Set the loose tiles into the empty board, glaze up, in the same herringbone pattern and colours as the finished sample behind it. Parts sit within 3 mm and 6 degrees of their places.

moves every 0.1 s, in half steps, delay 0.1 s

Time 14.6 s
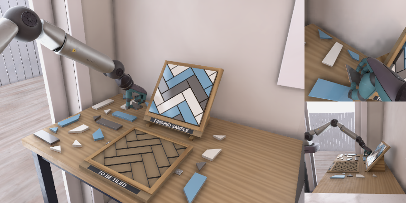C524 R477611495500600500572500570020t517522607i517571608m506544564r490541557l479540552e405513425

R451496342500538503500e440418467
R469498330499544502500e450432467
R485500325499546502500e463444469
R496502323500548500500r500501499
R503504330500546500500
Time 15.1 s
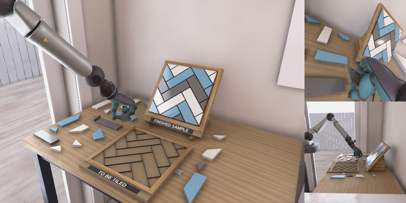C524 R469610464500600501588500547021t517522607i517571608m506545563r490542556l478541551e394496418

R506508340500544500500
R508512365500538500500
R505518400499528502500
R503518438499518502500
R502514467
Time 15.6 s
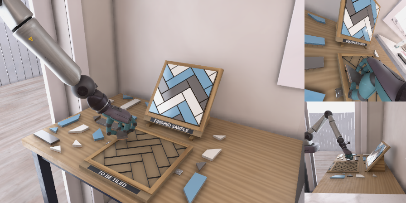C524 R470613435500600502598500521021t517522607i517571608m506545563r490543556l478541551e395489412

hold
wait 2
R500498497
hold
R498506496498500499500
R498512496
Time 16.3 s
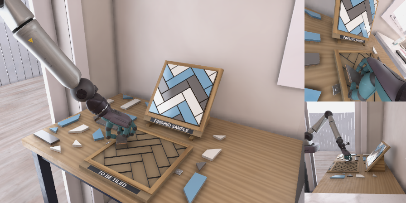C524 R470614434500600501598500520021t517522607i517571608m506545563r490543556l478541551e395490412

R497520498496498499500
R498522499
R498520499
R500516497500500500500
hold
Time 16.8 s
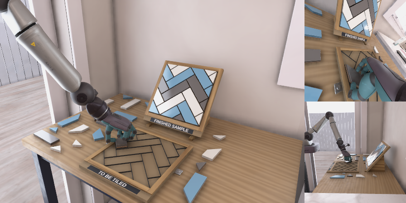C524 R470618433500600499598500521021t517522607i517571608m506545563r490543556l478541551e397493415

R500504497
hold
hold
hold
Rt500503499i500496499
Rt499500500i500499500
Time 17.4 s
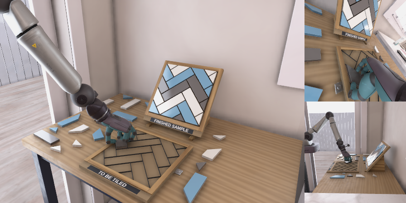C524 R470619433500600499598500520021t517522607i517571608m506545563r490543556l478541551e397493415

Rt500498500i500502500
Rt499496500i500504500
Rt498493501i499507500m500499503r500499502l500499501
Rt499495500i499506499m500499507r500498506l501497503
Rt500498500i499503499m500499508r500499505l500498505
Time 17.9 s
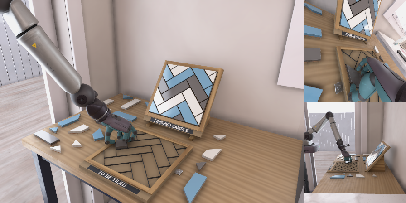C524 R470619433500600499598500520030t515515608i516577608m506544566r490541558l478540552e397493414

Rm500499507r500499503
Rm500500505r500500502l500500502
Rr500500502l501500502
R501492498r500500502
R500480500m500500501r500500502
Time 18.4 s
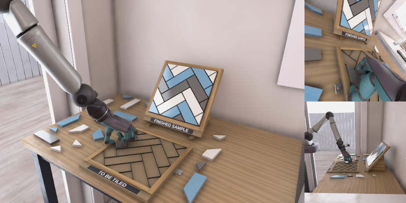C524 R470619433500600499598500520030t516515607i516578607m506544574r490541563l479539557e397493414

R498468516500492500500r500500502l500500502
R496460544500482500500r500500502
R493462579500468500500r500500502l500500502
R492470615500456500500
R489480639500446500500
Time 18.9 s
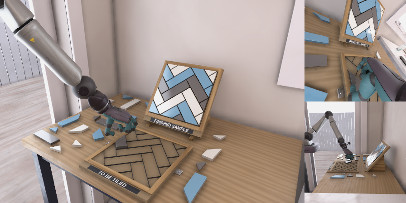C524 R469613441500600499595500531030t516515607i516578607m506543574r490541565l479539559e394490413

R488486654502442501500
R487492658503440500500
R488498661503438500500
R488504654503440500500
R488512644502444501500
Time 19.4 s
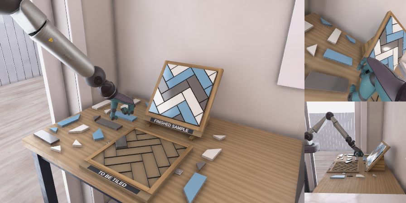C524 R467611473500600499575501567030t516515607i516578607m506543574r490541566l479539560e401494414

R491518616502454501500
R495524583503468500500
R498522548503482500500
R499514522
hold
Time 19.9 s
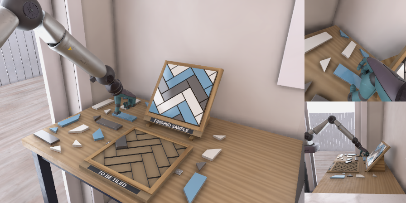C524 R466615492500600499555501583030t516515607i516578607m506543574r490541566l479539560e412504416

hold
hold
hold
R498508499
R500518500
R500526500
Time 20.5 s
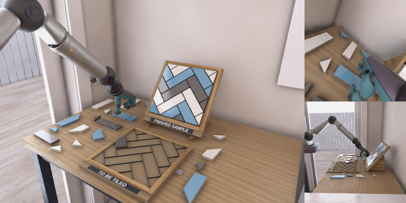C524 R466617493500600500555500584030t516515607i516578607m506543574r490541566l479539560e413506417

R500530500
R498526499
R500520497
hold
hold
